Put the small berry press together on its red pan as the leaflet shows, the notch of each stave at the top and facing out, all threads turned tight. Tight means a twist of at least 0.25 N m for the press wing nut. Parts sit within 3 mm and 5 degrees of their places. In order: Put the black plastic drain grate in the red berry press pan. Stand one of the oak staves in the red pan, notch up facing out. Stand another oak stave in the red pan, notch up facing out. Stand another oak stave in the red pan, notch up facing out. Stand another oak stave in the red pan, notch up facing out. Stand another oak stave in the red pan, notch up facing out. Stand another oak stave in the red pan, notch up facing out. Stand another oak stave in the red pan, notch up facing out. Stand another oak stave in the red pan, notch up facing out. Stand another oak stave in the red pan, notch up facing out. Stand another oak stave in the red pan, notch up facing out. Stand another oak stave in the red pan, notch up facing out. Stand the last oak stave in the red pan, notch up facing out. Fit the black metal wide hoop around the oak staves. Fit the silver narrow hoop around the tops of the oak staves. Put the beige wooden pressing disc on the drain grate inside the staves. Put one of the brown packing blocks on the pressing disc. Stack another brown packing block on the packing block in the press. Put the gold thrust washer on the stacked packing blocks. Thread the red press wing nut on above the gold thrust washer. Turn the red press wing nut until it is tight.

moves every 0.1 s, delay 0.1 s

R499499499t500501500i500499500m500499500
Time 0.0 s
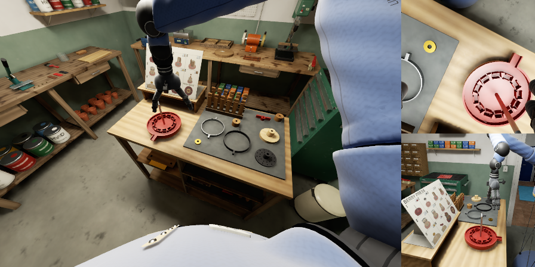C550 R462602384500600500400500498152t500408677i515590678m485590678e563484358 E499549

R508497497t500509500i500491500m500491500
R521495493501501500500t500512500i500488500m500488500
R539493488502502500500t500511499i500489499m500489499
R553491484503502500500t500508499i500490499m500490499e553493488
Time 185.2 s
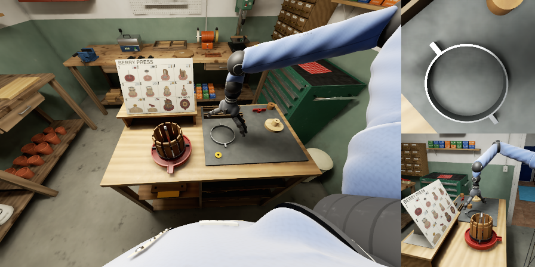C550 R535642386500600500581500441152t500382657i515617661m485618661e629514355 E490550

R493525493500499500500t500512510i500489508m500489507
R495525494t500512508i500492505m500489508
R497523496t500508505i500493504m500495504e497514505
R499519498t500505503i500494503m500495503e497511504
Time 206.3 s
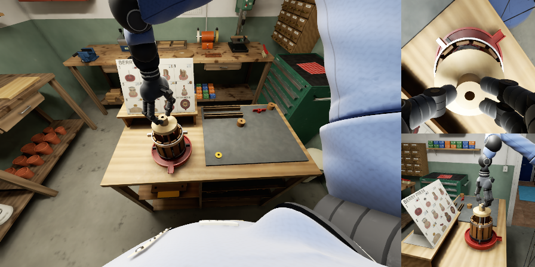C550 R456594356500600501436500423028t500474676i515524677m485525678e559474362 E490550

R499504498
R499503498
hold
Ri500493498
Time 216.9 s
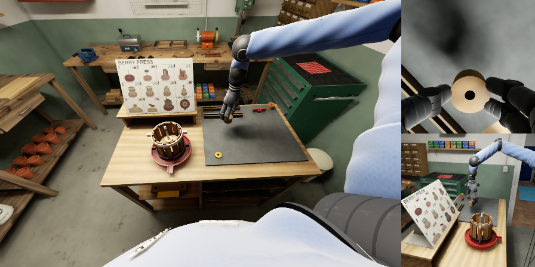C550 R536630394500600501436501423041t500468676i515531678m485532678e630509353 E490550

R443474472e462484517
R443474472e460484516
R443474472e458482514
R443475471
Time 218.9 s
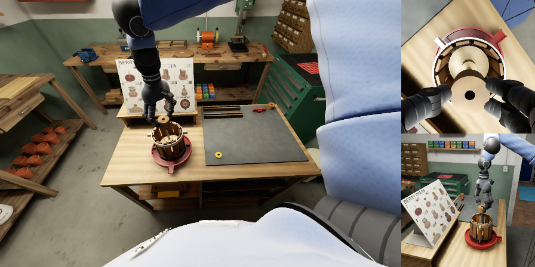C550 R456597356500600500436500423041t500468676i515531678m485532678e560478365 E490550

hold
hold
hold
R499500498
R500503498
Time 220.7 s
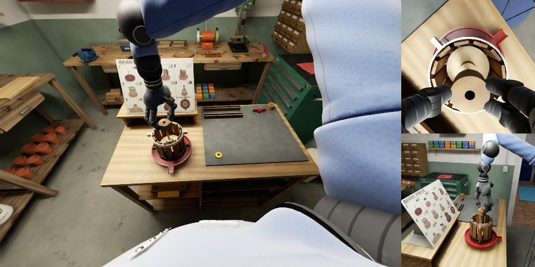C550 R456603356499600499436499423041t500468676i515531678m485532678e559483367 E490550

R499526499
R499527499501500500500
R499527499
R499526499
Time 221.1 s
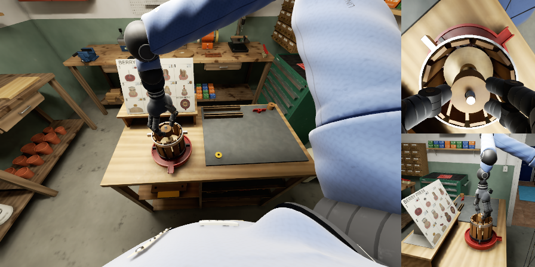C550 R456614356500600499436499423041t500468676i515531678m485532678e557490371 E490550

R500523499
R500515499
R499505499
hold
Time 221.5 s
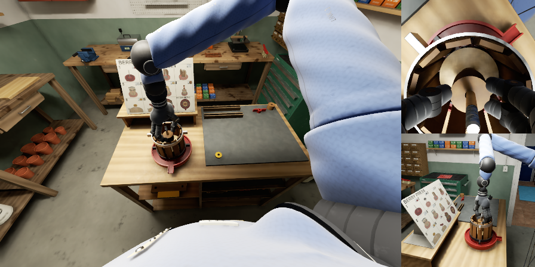C550 R456624356500600500436499423041t500468676i515531678m485532678e555497374 E490550

hold
R499500499500500499500t500508498i500494499m500493499
Rt500502500i500498500m500498500
Rt500499500i500501500m500501500
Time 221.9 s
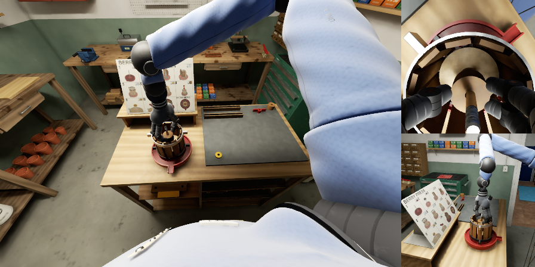C550 R456624356500600500436500423041t500468676i515531678m485532678e554497374 E490550

Rt500498500i500502500m500502500
Rt500498500i500502500m500502500
hold
R499497498
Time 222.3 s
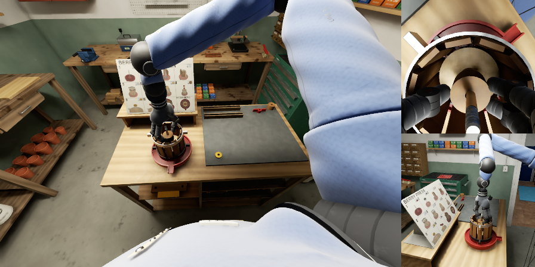C550 R456624356500600500436500423046t500466676i515533678m485534678e554497374 E490550

R499494498
R499490499
R499482499
R499476499e506485494
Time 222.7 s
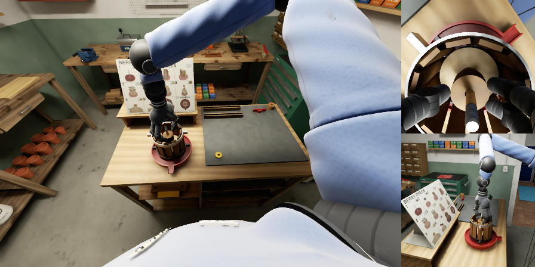C550 R456623356500600500436500423046t500465676i515534678m485535678e555496373 E490550

R499473498t500499500i500501500e506483493
R499476498e506486494
R499485499
Rt500499500
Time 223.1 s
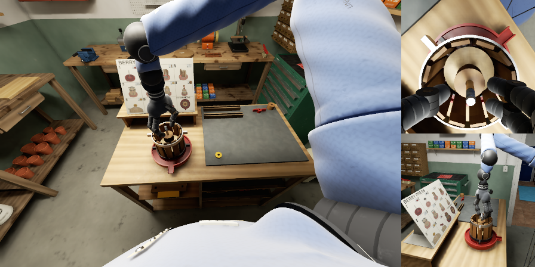C550 R456612356500600500436500423047t500465676i515534678m485535678e557489370 E490550

hold
hold
hold
R499497498t500499500i500501500m500501500
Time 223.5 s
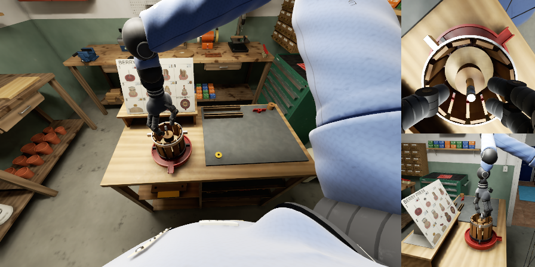C550 R456611356500600500436500423048t500464676i515535678m485535678e557488370 E490550

R500485498t500491500i500509500m500509500
R503473500
R515465507
R530466515e540482488
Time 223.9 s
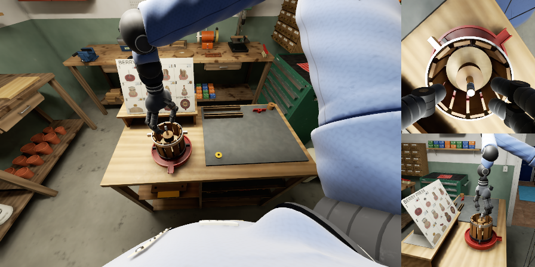C550 R457606356500600500436500423061t500458676i515541678m485541678e559485368 E490550

R544482523e550492490
R552501527e553506494
R554512529e551506492
R554512529e546495485
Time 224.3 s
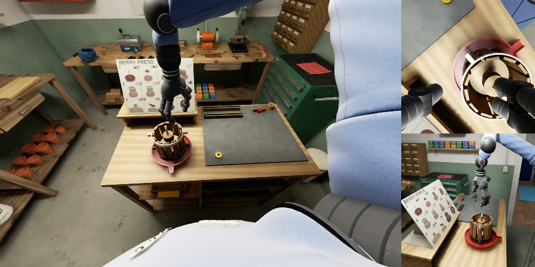C550 R474598366500600500436499423065t500455676i515543678m485543678e579482364 E490550

R554512528e545498485
R554511527e547508488
R554512527e547514489
R555512529e545516489
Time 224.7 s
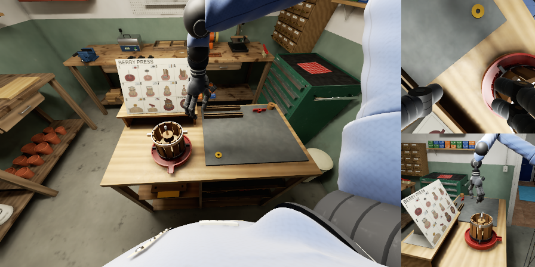C550 R501605380500600499436499423066t500455676i515543678m485543678e604483357 E490550

R555512529e542516488
R554512529e539515487
R553512528e537516487
R554512529502500499500e538523488
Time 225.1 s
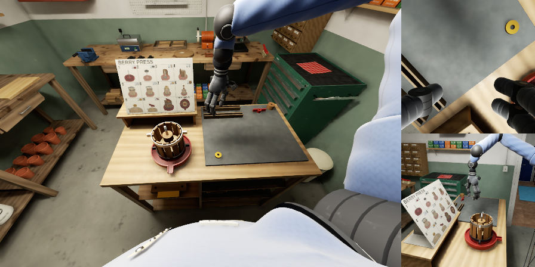C550 R524611393499600499436499423066t500455676i515543678m485543678e620490351 E490550

R555512528e536524488
R555513528e531520487
R555512529e526515487
R554512529e523514488
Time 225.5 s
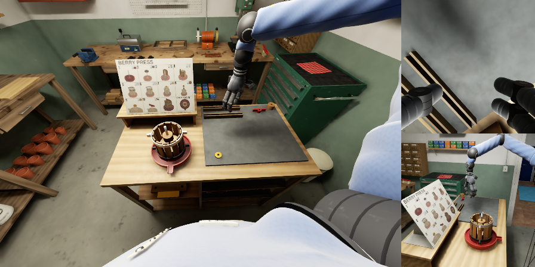C550 R545616404500600499437499423066t500455676i515543678m485543678e632497347 E490550

R554512529e520514490
R554512528e518514491
R554511529e515514493
R555512529e512513495
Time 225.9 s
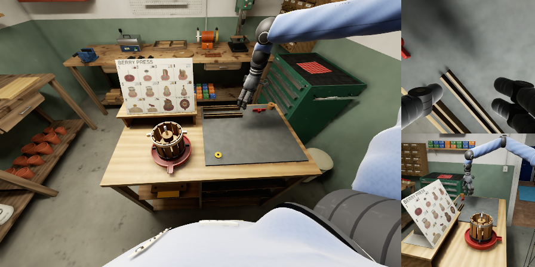C550 R572623418499600499437499423066t500455676i515543678m485543678e642504341 E490550

R554512529e509513497
R554511529
R554511529
R555512529
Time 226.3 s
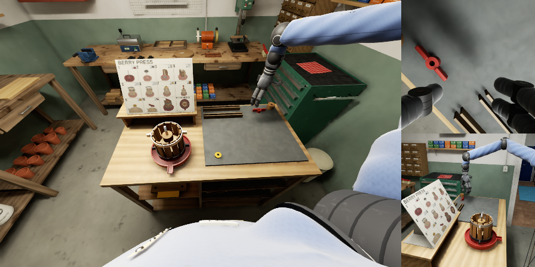C550 R596628430499600499437499423066t500455676i515543678m485543678e646509339 E490550

R555512529e503523505
R554511529e500526509
R553511528e494521512
R548511527e489515514
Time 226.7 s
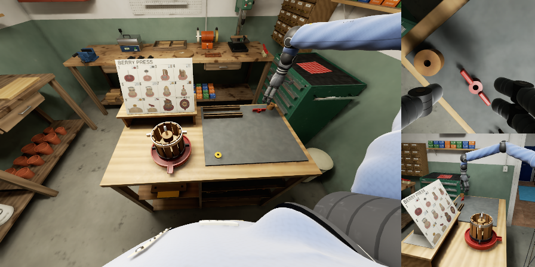C550 R620634443499600499437499423066t500455676i515543678m485543678e646517342 E490550

R535511520
R520511512
R508506505e496514507
hold
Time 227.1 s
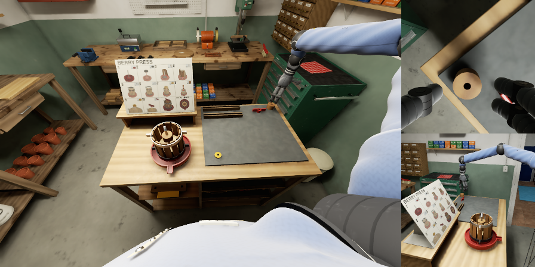C550 R633639450499600499437499423066t500455676i515543678m485543678e643520345 E490550

hold
R498498499
R498500499
R494507500
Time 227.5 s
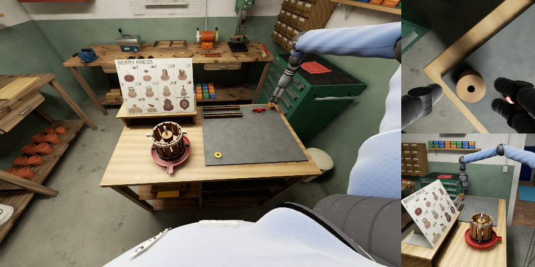C550 R634640451500600500436500423066t500455676i515543678m485543678e644522345 E490550

R491514501
R491518501e495519508
R494518501e498524506
R497518499e498521505
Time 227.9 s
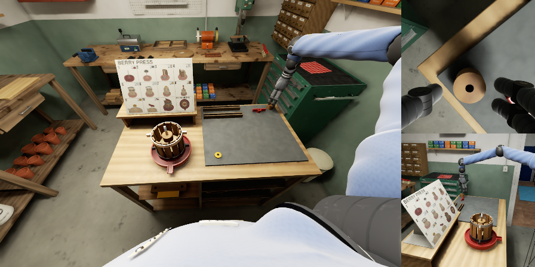C550 R632646451500600500437500423066t500455676i515543678m485543678e643525347 E490550

R498515499e496513505
R499507499
hold
hold
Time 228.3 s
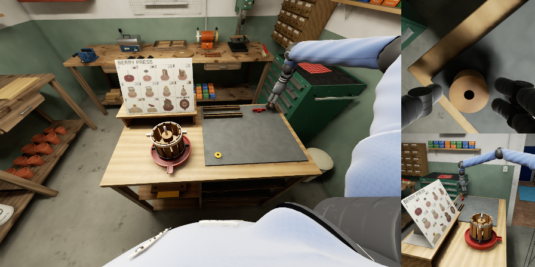C550 R631653452500600500436500423066t500455676i515543678m485543678e642530348 E490550

R499498498
hold
Rt500508500i500492500m500491500
Rt500512500i500488500m500488500
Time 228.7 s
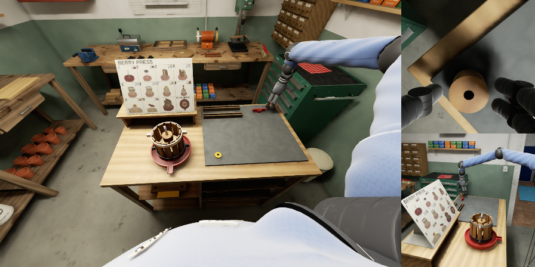C550 R631653452500600500436500423065t500455676i515543678m485543678e643530348 E490550

Rt500512500i500488500m500488500
Rt500512500i500488500m500488500
Rt500501500i500499500m500498500
Rt500505498i500496498m500497498
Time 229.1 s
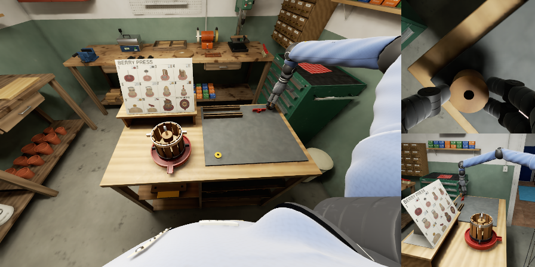C550 R631653452500600500436500423043t500466677i515533679m485531679e643530348 E490550

Rt500509496i500493497m500494497
Rt500511497i500492498m500492498
R498490498t500511497i500491498m500492498
R496476497
R484467491i500490498
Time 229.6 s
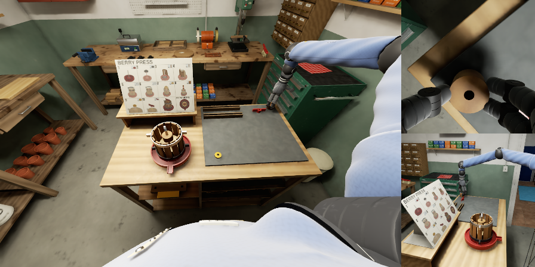C550 R631651451500600500436500423041t500468676i515532678m485530678e643528346 E490550

R466467480
R451472472e507489491
R444478468e505491493
R441483467e501492497
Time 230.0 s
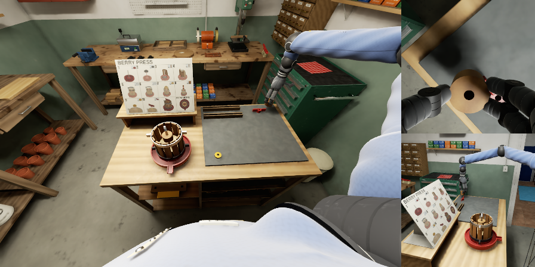C550 R618639445501600501436501423041t500468676i515532678m485530678e647524342 E490550

R441484467e499493499
R441483467e496493502
R441484467e494494504
R440484467e490490507
